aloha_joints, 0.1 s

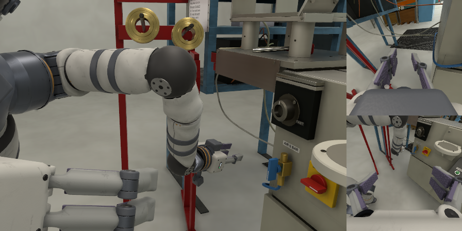R joints 128 66 97 121 141 44 -56, 397 -61 817, 3 92 -39, 99 1 10, 120. L joints 137 -7 -28 116 59 56 14, 401 538 603, 31 92 -23, 91 -36 -20, 36. Torso joints 233. Camera 580 -267 974, -40 87 -30, 91 42 1
[2.383, -0.129, -0.486, 2.027, 1.023, 0.972, 0.247, 0.30, 2.236, 1.152, 1.690, 2.108, 2.466, 0.774, -0.985, 1.00, 0.233]

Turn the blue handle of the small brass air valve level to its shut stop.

[2.340, -0.139, -0.370, 2.020, 0.949, 1.246, 0.323, 0.30, 2.222, 1.152, 1.685, 2.107, 2.465, 0.769, -0.998, 1.00, 0.237]
